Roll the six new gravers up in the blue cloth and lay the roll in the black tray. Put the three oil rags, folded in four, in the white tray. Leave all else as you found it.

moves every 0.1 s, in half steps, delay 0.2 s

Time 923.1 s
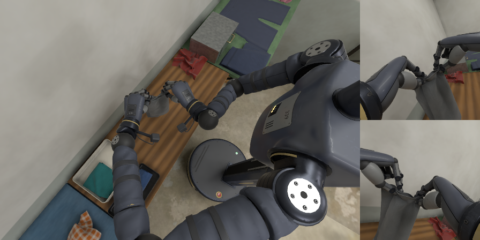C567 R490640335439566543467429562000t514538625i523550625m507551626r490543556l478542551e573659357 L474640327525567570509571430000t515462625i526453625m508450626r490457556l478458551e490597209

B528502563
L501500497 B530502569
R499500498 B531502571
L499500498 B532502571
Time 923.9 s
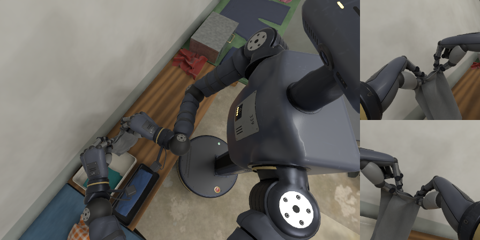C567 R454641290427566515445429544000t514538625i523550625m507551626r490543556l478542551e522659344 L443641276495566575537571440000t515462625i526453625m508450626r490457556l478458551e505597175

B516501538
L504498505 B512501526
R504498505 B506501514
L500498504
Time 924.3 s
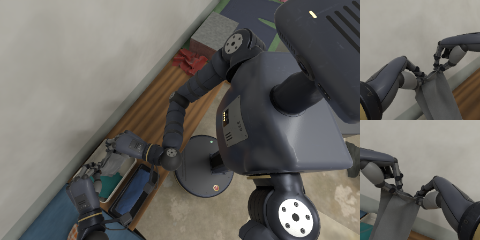C567 R448641274425566506440429537000t514538625i523550625m507551626r490543556l478542551e508659336 L438641259485566573544571445000t515462625i526453625m508450626r490457556l478458551e512597167

R502498504
hold
hold
hold
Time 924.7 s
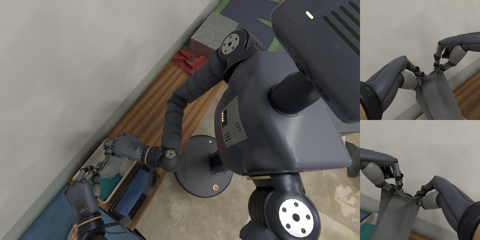C567 R448640274425566505440429536000t514538625i523550625m507551626r490543556l478542551e507659336 L438640259485566573544571445000t515462625i526453625m508450626r490457556l478458551e512597166

hold
hold
hold
hold
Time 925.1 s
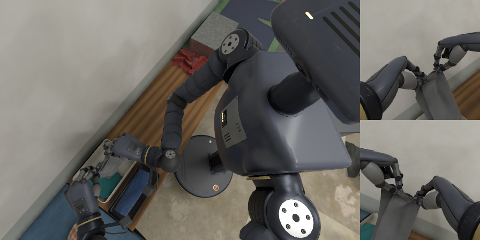C567 R447640274425566505440429536000t514538625i523550625m507551626r490543556l478542551e507659336 L438640259485566573544571445000t515462625i526453625m508450626r490457556l478458551e512597166

hold
hold
hold
hold
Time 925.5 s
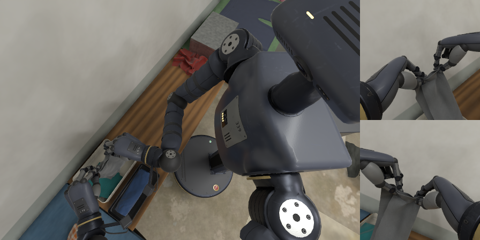C567 R447640274425566505440429536000t514538625i523550625m507551626r490543556l478542551e507659336 L438640258485566573544571445000t515462625i526453625m508450626r490457556l478458551e513597166

hold
R499512498 L497512499
R497524497 L495524498
R493532499499500498500 L494532496
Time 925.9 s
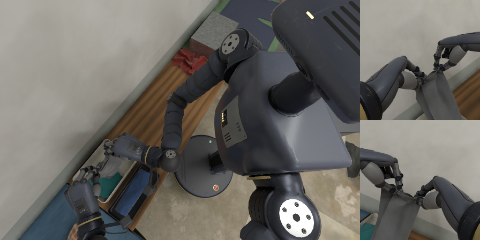C567 R447641274425566505440429536000t514538625i523550625m507551626r490543556l478542551e508659336 L438641258485567573544571445000t515462625i526453625m508450626r490457556l478458551e512598167

R491538499 L492536497499500498500
R490540502499500498500 L491538499
R489536505497500499500 L490536502497500499500
R486530508497500497500 L485530506495500498500
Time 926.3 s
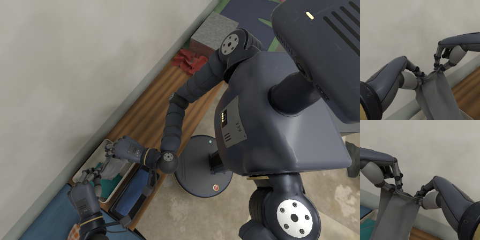C567 R446649273426567505439430537000t514538625i523550625m507551626r490543556l478542551e510661338 L436649258486567573545570445000t515462625i526453625m508450626r490457556l478458551e510602169

R483524512498500494500 L481526511
R478522516e494498516 L477522517497500497500
R474522515497500497500 L475522517497500497500
R474520515497500497500 L474520515497500497500
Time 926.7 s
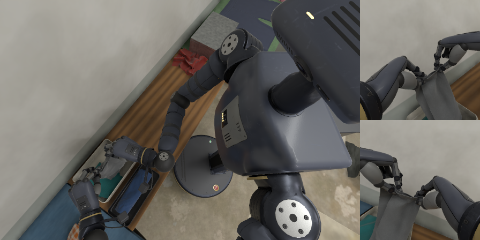C567 R442655276428569504437432538000t514538625i523550625m507551626r490543556l478542551e510661340 L432656260487569571546568443000t515462625i526453625m508450626r490457556l478458551e506604173

R477520517498498496500 L476520515497500497500
R477518517498498496500 L477518517
R477520517498500496500 L477520517497498499500
R476520515 L476520515497498499500
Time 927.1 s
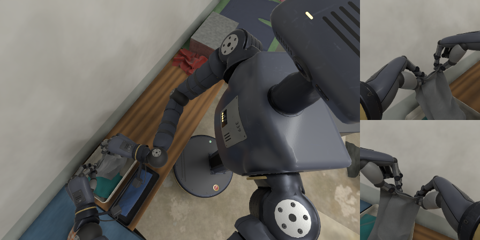C567 R436660279430571502435434539000t514538625i523550625m507551626r490543556l478542551e510661344 L426660263489571570547566441000t515462625i526453625m508450626r490457556l478458551e500606179

R476520515499500498500 L476520515497500499500
R476520515499500498500 L476520515497500499500
R477520517497500499500 L476522515497500499500
R477522517497500497500 L478522514497500499500
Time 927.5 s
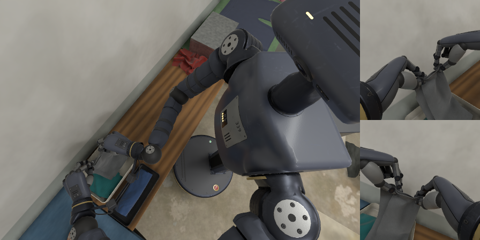C567 R430665282431572502434436539000t514538625i523550625m507551626r490543556l478542551e509661346 L421665267489572569548564440000t515462625i526453625m508450626r490457556l478458551e496609185

R478522516 L478522516497498497500
R480522513499500498500 L478524514
R480524513499500498500 L480524513497500499500
R480526513498500496500e493494509 L480526513497500499500
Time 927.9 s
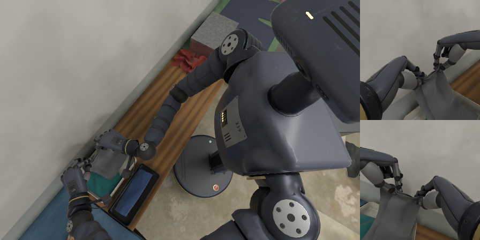C567 R425670286432574501433438541000t514538625i523550625m507551626r490543556l478542551e509661348 L416670270490573567550562439000t515462625i526453625m508450626r490457556l478458551e492612193

R480530513 L481530512497500499500
R481534512498500496500 L481534512497500497500
R483534512497500497500 L481534512497500497500
R487528510 L485530511
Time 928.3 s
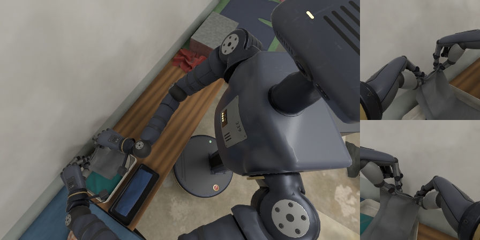C567 R421677288434575500432440541000t514538625i523550625m507551626r490543556l478542551e508660349 L411677272492575566550560438000t515462625i526453625m508450626r490457556l478458551e488617202

R490520507499500498500 L490522507497498499500
R494510502
R500502500
L500500500
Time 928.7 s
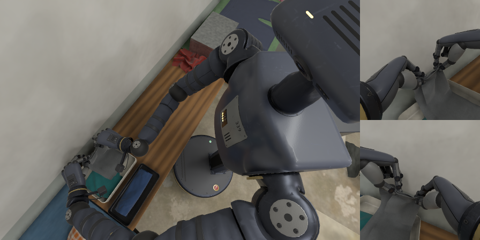C567 R418682290435576500431441542000t514538625i523550625m507551626r490543556l478542551e509660349 L409682274492576565551559437000t515462625i526453625m508450626r490457556l478458551e487620208

hold
R500500500
hold
hold
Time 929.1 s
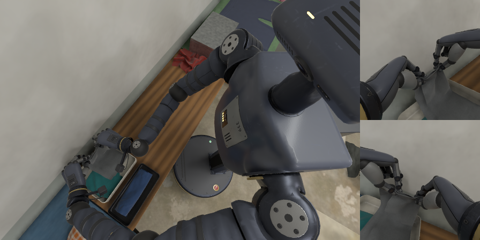C567 R419682290435576500431441542000t514538625i523550625m507551626r490543556l478542551e509660350 L409682274492576564551559437000t515462625i526453625m508450626r490457556l478458551e487620208

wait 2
R508504494 L508502494
R517508488499500498500 L517508488497502499500
R522512484 L522512484
R523514483499500498500 L523514483499500498500
